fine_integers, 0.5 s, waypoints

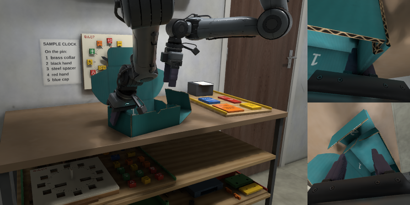R 287 -111 167, 12 4 -99, -93 35 -10, 62. L 308 122 36, 51 4 -86, -8 100 0, 13. Base. Camera -490 515 314, 79 -56 -23, -57 -82 1
28701,-11146,16700,-17163,24810,-555,6209,30757,12155,3639,-1026,25983,225,1300,0,0,0

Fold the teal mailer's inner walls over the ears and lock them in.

29001,-12516,17348,-12296,26354,597,6209,30666,12058,3143,-1041,25998,241,984,-29,-15,0
